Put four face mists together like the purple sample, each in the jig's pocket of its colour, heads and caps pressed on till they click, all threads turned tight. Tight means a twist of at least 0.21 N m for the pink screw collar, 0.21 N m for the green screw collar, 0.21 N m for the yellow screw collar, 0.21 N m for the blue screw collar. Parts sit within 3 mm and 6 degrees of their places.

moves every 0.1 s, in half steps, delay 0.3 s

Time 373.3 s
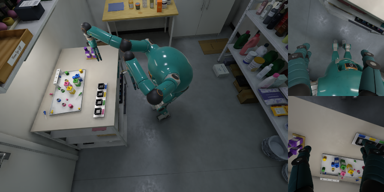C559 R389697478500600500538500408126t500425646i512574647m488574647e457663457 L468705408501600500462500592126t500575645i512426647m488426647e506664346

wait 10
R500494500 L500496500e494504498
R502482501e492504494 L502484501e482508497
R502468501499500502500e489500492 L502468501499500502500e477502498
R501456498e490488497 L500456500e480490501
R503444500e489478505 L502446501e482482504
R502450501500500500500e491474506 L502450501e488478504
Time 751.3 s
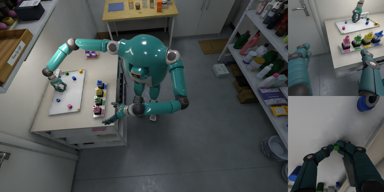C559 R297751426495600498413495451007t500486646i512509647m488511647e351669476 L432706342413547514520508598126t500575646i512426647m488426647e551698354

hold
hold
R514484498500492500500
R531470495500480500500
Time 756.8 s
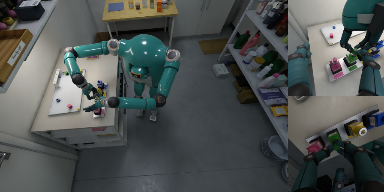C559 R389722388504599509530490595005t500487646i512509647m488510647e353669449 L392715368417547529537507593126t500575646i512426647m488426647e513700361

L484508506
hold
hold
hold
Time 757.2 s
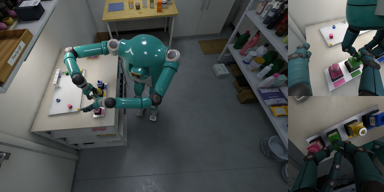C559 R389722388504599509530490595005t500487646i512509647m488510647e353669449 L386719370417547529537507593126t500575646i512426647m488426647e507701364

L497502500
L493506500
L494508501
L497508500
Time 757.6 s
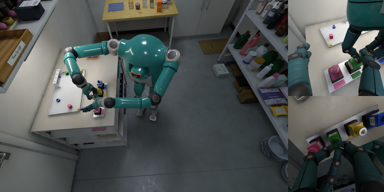C559 R389722388504599509530490595005t500487646i512509647m488510647e353669449 L386719370417547529537507593126t500575646i512426647m488426647e507701364

R500502500 L500512500
R500504500 L500514500
R500506500 L500516500
L500520500t500501500
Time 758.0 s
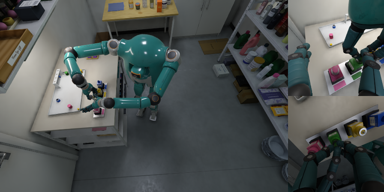C559 R389722388504599509530490595005t500487646i512509647m488510647e353669449 L385721370417547529537507593126t500575646i512426647m488426647e506702365

R500506500 L501524498
R500506500 L501528498
R500504500 L500530500
R500504500 L500532500t500499500
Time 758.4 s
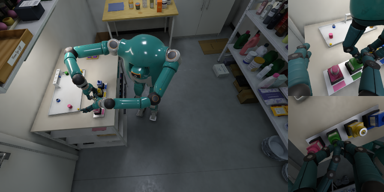C559 R389723388504600509530490595005t500488645i512510647m488510647e353670449 L385722370416546530536505593126t500576646i512426647m488426647e506703366

hold
Lt500498500
R498498499
hold
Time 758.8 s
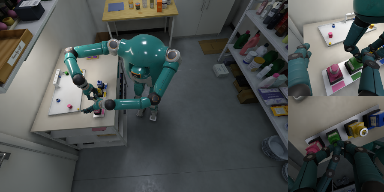C559 R389724388504599509530490595006t500488645i512510647m488510647e353670449 L385724370416545531536503593126t500577645i512426647m488426647e506705366

Lt500497501
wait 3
R498496499 L500522497t500497502
hold
hold
R500498497 Lt500496502
R498500499
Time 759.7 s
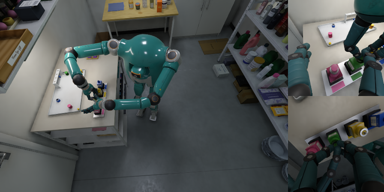C559 R389724388504600509530490595006t500488645i512510647m488511647e353670449 L385724370417545531536503593126t500576645i512426647m488426647e506705366

Lt500496502
Lt500496502
hold
R498500499 Lt500495502
hold
Lt500495501
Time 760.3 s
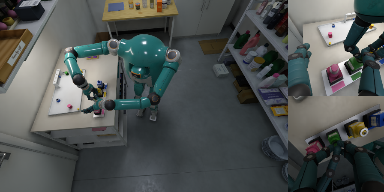C559 R389724388504600509530490595006t500488645i512510647m488511647e353670449 L385724370417545531536503593126t500576646i512426647m488426647e506705366

hold
Rt500503499i500497499m500497499 L501518498
Rt500501500i500499500m500499500 L501500498
Rt500499500i500501500m500501500 L507480497t500496502
Rt500498500i500503500m500502500 L523466492
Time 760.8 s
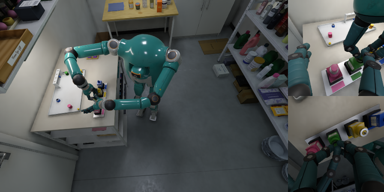C559 R389724388504600509530490595006t500488645i512510647m488511647e353670449 L385724370417546531537503593126t500575645i512426647m488426647e506705366

Rt500496500i500504500m500503500 L545458485t500501500
Rt500495500i500506500m500505500 L572456475t500503499
Rt500490500i500512500m500512499 L591454469t500503499
Rt500492500i500510500m500509499 L598458466t500502499
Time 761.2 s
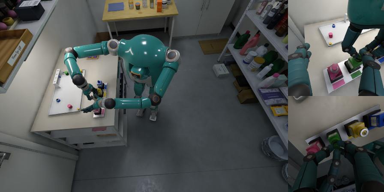C559 R389724388504600509530490595010t500485646i512512647m488513648e353670449 L390718369417547529536507593126t500571647i512426647m488426647e511701362

Rt500495500i500506500 L596464468
L577472474
R500502500i500500499 L554480482
L529492491500500500500
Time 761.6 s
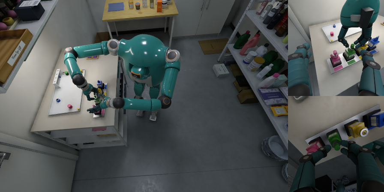C559 R389724388504600509530490595029t500476646i512523647m488522647e353670449 L411708362416547529536508593126t500574646i512426647m488426647e530699355

hold
hold
hold
hold
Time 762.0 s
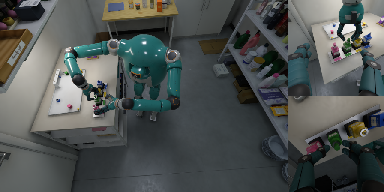C559 R389724388504600509530490595030t500476646i512523646m488523647e353670449 L418705359416547528536508593126t500575645i512426647m488426647e537699354

hold
R502504501
hold
hold
hold
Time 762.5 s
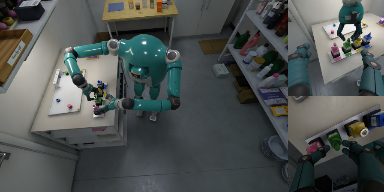C559 R389724388504600509530490595030t500476646i512523646m488523647e353670449 L418705359416547529536508593126t500575645i512426647m488426647e537699354

R497478498t500506500i500496500m500495500
R492460497
R477462494500500503500t500506500i500496500m500495500
R460478491501502506500t500506500i500496500m500495500
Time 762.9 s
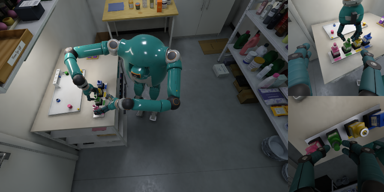C559 R389724388504599510530490595030t500476646i512523646m488523647e353669449 L418706359416547529536508593126t500575645i512426647m488426647e537699354

R442502488502502511500t500506500i500496500m500495500
R430526485503502520500t500506500i500496500m500495500
R415544481505502528500t500506500i500496500m500495500
R403552478504504532500t500506500i500496500m500495500
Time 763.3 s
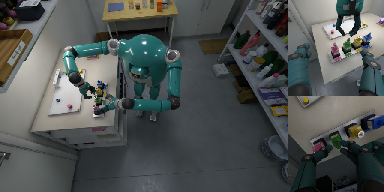C559 R383717387501600510531491595016t500484646i512517646m488517647e354668449 L418705359416547529536508593126t500575645i512426647m488426647e537699354

R399558477503504534500t500506500i500496500m500495500
R399558477503502534500i500496500m500495500
R409554480504502530500i500496500m500495500
R424552483503502524500i500495500m500495500e506516482
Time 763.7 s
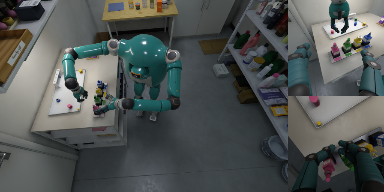C559 R363726382481597513535494594003t500492646i512513646m488511647e354672446 L418706359416547529536508593126t500575645i512426647m488426647e537699354

R449544489498500516500i500495500
R471536492499500509500i500495500
R490522497t500503498i500499499m500497498
R498508499
